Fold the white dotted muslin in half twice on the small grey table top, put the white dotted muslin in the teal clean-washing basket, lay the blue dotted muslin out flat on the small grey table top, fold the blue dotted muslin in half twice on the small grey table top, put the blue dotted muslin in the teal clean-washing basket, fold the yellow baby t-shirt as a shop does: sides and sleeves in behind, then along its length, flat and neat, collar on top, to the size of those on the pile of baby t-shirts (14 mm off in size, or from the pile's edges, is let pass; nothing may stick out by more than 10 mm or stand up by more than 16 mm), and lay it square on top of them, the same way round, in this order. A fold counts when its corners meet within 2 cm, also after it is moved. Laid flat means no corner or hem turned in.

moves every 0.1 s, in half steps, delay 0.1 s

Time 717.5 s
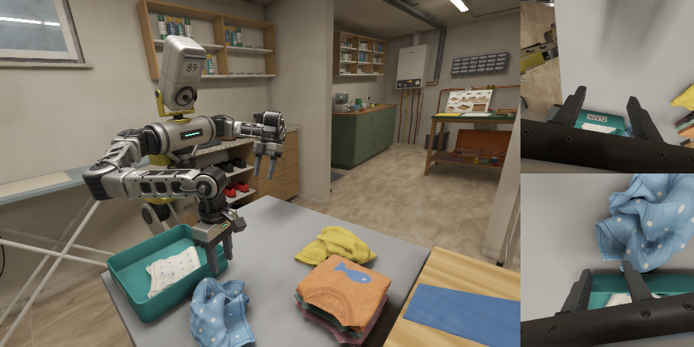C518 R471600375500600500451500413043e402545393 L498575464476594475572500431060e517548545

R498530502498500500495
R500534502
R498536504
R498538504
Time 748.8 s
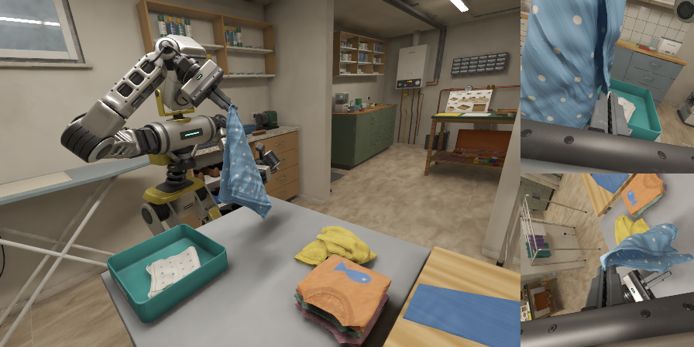C518 R484510415571569491434563459002e398519393 L477567421445515418417500555002e474592520

R496508498516514499500 L533494533507496488500
R496512498520518499500 L540492538509494484500
R494514496522522499500 L544490544511492481500
R494514496522524499500 L546486544513492481500
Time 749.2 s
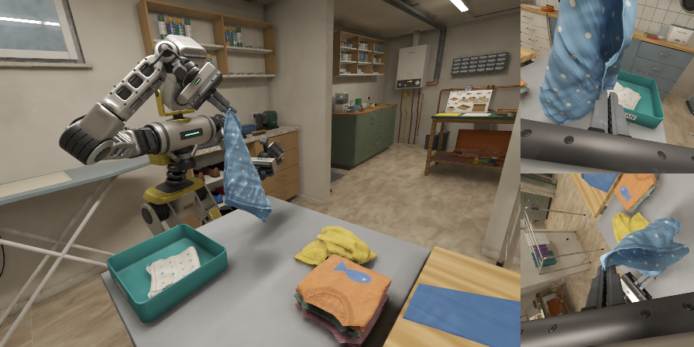C518 R484512414571570491430568477002e396520392 L486565429451527417415507552002e481591525

R492514496522524499500 L544484542513492481500
R494514496524524499500 L542480540511492479500
R494514496524524499500e486504497 L542478538511492479500
R494514496524522499500 L540474534513494481500
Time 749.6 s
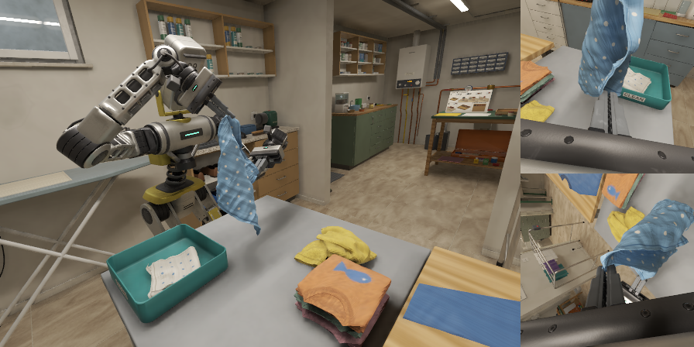C518 R482516413570571491429571504002e394522392 L496560439463542417413516547002e489587529

R494512496524522499500 L539472532513492481500
R494514496524524501500 L537468530511492479500
R494514496524524499500 L535466528511492479500
R494514496524524499500 L533462527513492481500
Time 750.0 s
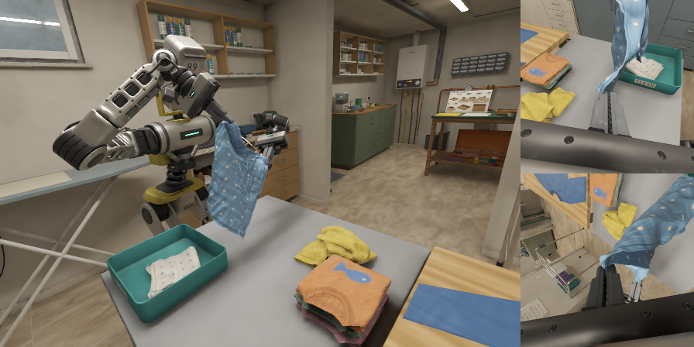C518 R481518413569572491432569526002e392523391 L503554444473553419413524544002e498580531

R494514496524524499500 L533460523513492481500
R494514496522522499500 L531458521511492479500
R494514496522522499500 L529454519511494479500
R492514496524524499500 L527452515513494479500
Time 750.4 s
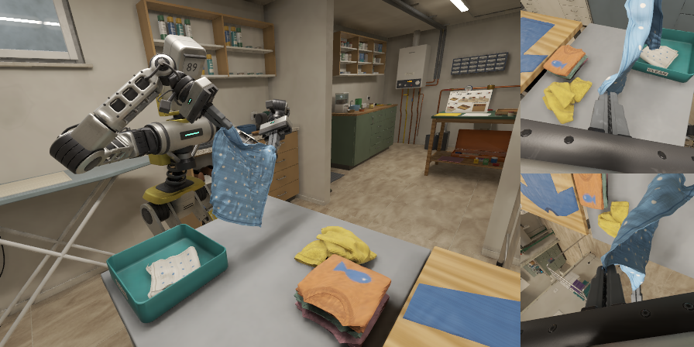C518 R479521412568572492439563549002e390525391 L510545449486563423415533542002e505569530

R494514496524524499500 L525450511513492481500
R494512496524522499500 L520448509511492481500
R494512498522522499500 L518446507511492481500e524432497
R494512498520522499500 L516448503511492481500e526424507
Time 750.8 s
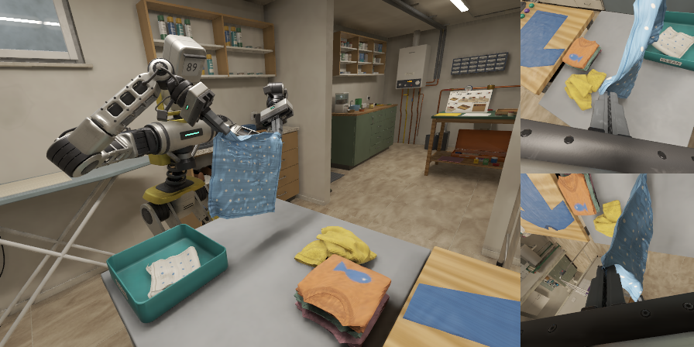C518 R478524411568573493450553569002e388527390 L515533451500570429418541540002e510555528

R496510496518518499500 L512456501509494486500e523432513
R496508496514512499500 L508468500506496490500e515450511
L504482500504498494500e508468508
R500502500502502500500 Le502490502
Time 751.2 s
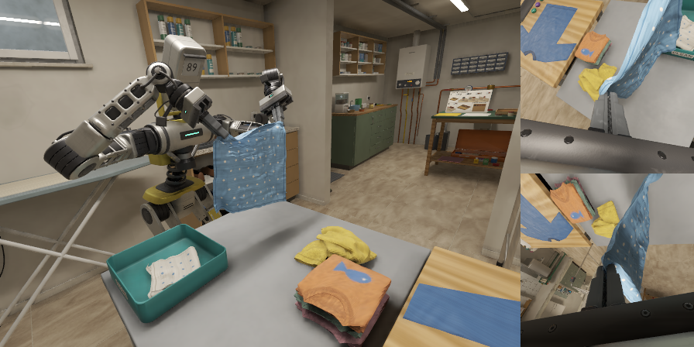C518 R477526411568573494457546578002e387528390 L517526451509574433420545540002e514544530

hold
hold
hold
hold
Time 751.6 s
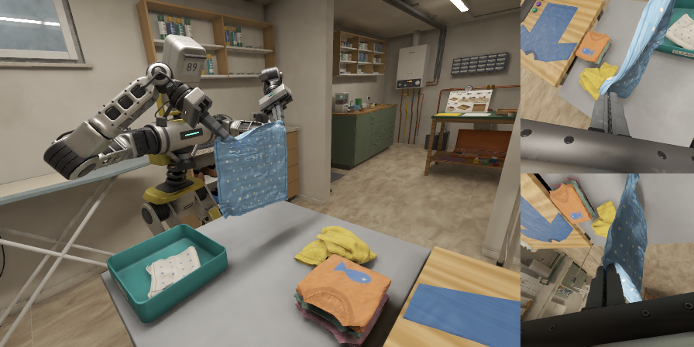C518 R477526411568573494458546578002e387528390 L517526451509574433420546540002e514544530

hold
hold
hold
hold
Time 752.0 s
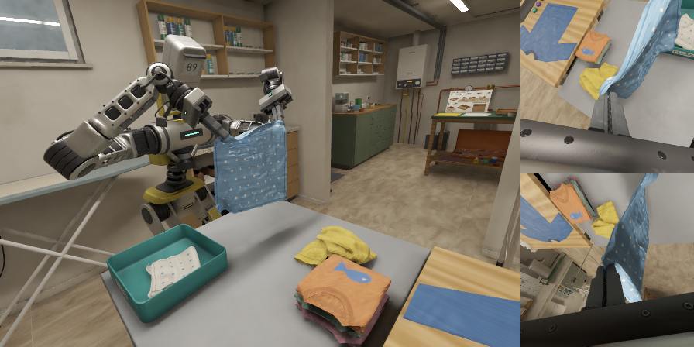C518 R477526411568573494458546578002e387528390 L517526451509574433420546540002e514544530

hold
hold
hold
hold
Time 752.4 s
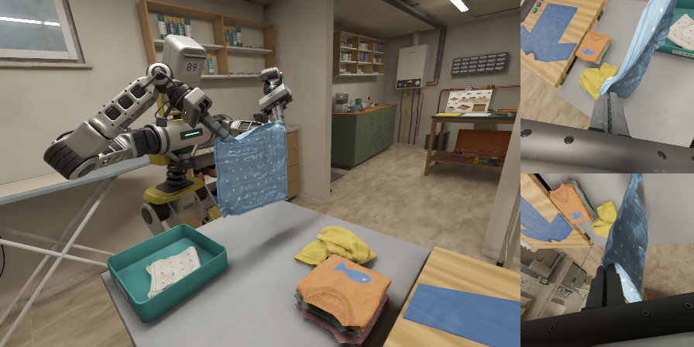C518 R477526411568573494458546578002e387528390 L517526451509574433420546540002e514544530

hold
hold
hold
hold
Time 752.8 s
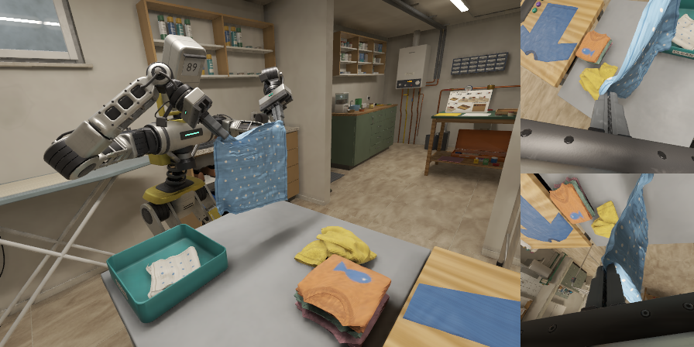C518 R477526411568573494458546578002e387528390 L517526451509574433420546540002e514544530

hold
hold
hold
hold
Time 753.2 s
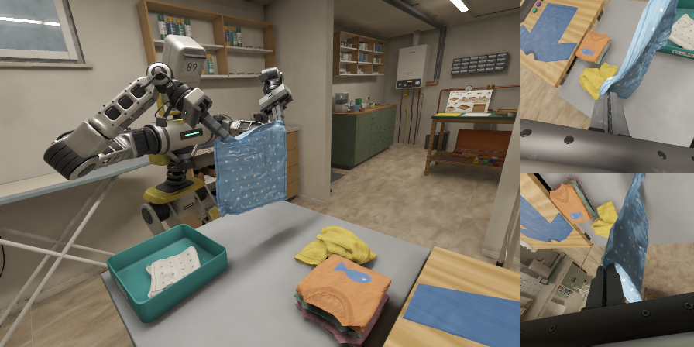C518 R477526411568573494458546578002e387528390 L517526451509574433420546540002e514544530

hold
R502500502 L502500502 B500500499
R504500502 L504500504 B500500496
R506500504500498500500 L506500504500498500500 B499500493
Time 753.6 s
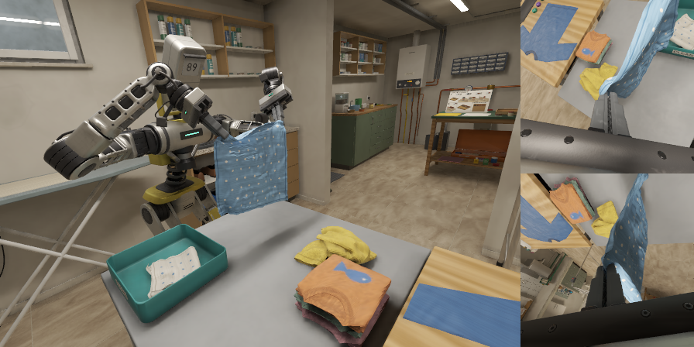C518 R477526410568573493458546578002e387528390 L517526451508574433421546540002e514544530

R510500504 L508500506 B498500489
R514500505500498500500 L510500510500496500500 B498500486
R518500507500496500500 L513500513500496500500 B497500483
R522500509500494500500 L517500517500494500500 B497500481
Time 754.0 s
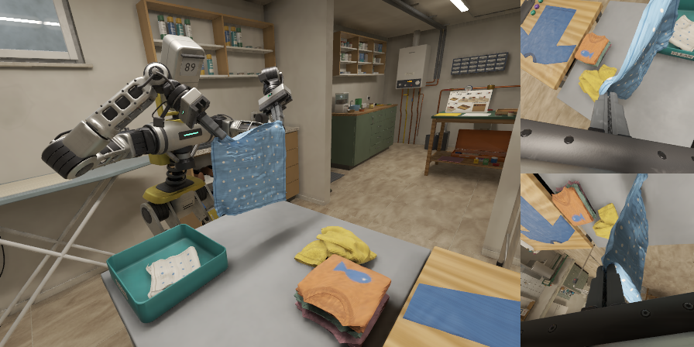C518 R475526409568573492459546579002e384528392 L516526449507574433421545542002e514544528

R527500513500494500500 L517500521500494500500 B497500479
R531500513500494500500 L521500523500494500500 B497500478
R533500515500494500500 L523500525500492500500 B497500478
R533498517500492500500 L523500527500492500500 B497500479
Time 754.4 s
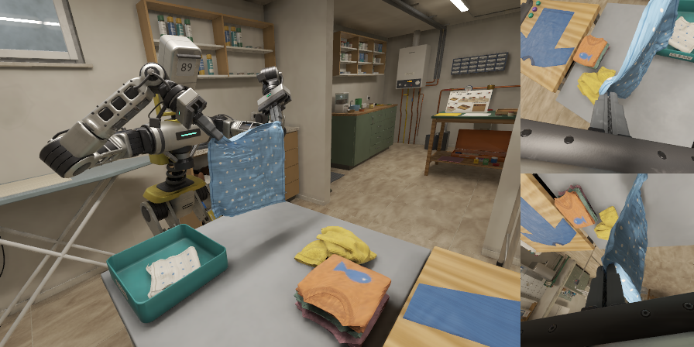C518 R474526408567573491460546580002e381528394 L514526447506574433422545543002e515545525

R535498518500492500500 L525500529500492500500 B497500480
R535500518500492500500 L523500529500492500500 B497500482
R531500517500494500500e522492503 L521500527500492500500 B498500485
R527500515500494500500 L519500525500494500500 B499500488
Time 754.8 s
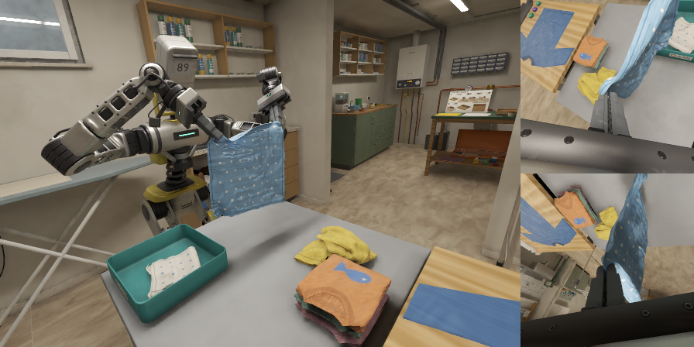C518 R474526408567574491460546579002e380526397 L515526447506574433422545542002e516546524

R525500513500494500500 L517500521500494500500 B499500492
R521502511500496500500 L513500517 B499500495
R514500509500496500500 L509500516500496500500
R510498508 L507500514
